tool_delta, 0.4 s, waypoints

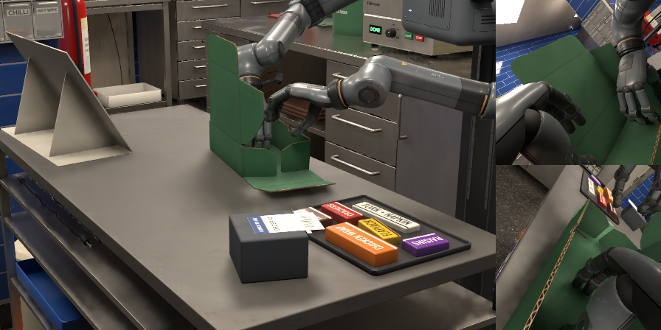R 18 544 1881, -9 99 -4, 24 -2 -97, 50, tips 17 13 123, 26 79 125, 6 80 125, -16 80 121. L 80 442 1709, -52 82 23, 74 57 -35, 40, tips 17 -18 124, 26 -75 125, 6 -75 124, -15 -76 121. Base. Camera 1404, 0 30 95, 100 1 0

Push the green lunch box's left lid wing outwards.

R501498510502500500501t500502501i500504500m500500500r500500500 L477497505500502502499t500500500i500500500m500500500r500500500
